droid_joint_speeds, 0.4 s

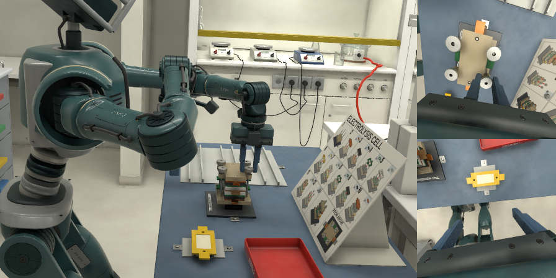R joints 93 61 -70 144 110 -102 86, 255 -201 217, -1 0 -100, 0 -100 0, 110. L joints 84 10 -82 77 -97 96 -30, 490 0 127, -1 1 -100, 99 -12 -1, 24. Torso joints 385. Base. Camera 128 -1344 619, 17 94 -29, 98 -16 5

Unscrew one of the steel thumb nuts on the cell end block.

[0.00, 0.00, 0.00, 0.00, 0.00, 0.00, 0.00, 0.00, -0.04, -0.01, 0.06, -0.01, -0.05, 0.04, 2.09, 1.00, 0.000, 0.000, 0.000, 0.000]
